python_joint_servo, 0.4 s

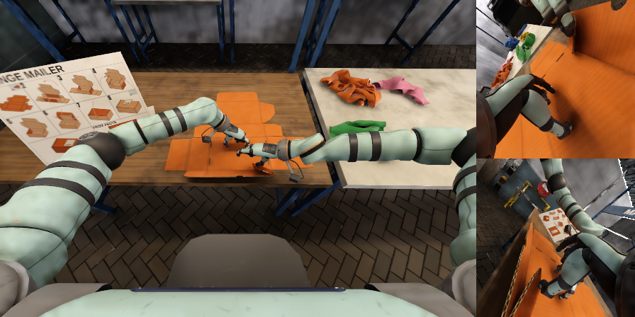R joints 73 62 -91 117 22 -1 48, 416 -35 873, 12 45 -88, 23 85 47, 43, tips 10 2 101, 13 78 101, 5 37 62. L joints 69 32 -65 74 111 -64 -29, 519 5 811, 1 0 -100, 0 100 0, 44, tips 11 -1 101, 13 -78 102, 5 -37 62. Torso joints 228. Base. Head 0 50. Camera 139 0 1337, 52 0 -85, 0 -100 0
right.servo_j([1.275, 1.086, -1.586, 2.050, 0.391, -0.020, 0.846])
right.gripper.move(0.043)
right.move_thumb(0.010, 0.002, 0.101)
right.move_index(0.013, 0.078, 0.101)
right.move_middle(0.005, 0.037, 0.062)
left.servo_j([1.198, 0.555, -1.135, 1.294, 1.940, -1.111, -0.505])
left.gripper.move(0.044)
left.move_thumb(0.011, -0.001, 0.101)
left.move_index(0.013, -0.078, 0.102)
left.move_middle(0.005, -0.037, 0.062)
torso.move(0.228)
base.move(0.000, 0.000, 0.000)
head.move(-0.001, 0.881)

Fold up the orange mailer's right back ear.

right.servo_j([1.611, 1.216, -1.844, 2.064, 0.461, 0.055, 0.954])
right.gripper.move(0.022)
right.move_thumb(0.014, 0.017, 0.094)
right.move_index(0.014, 0.061, 0.093)
right.move_middle(0.005, 0.037, 0.061)
left.servo_j([1.180, 0.543, -1.128, 1.271, 1.947, -1.104, -0.541])
left.gripper.move(0.041)
left.move_thumb(0.009, -0.004, 0.101)
left.move_index(0.012, -0.078, 0.102)
left.move_middle(0.005, -0.037, 0.063)
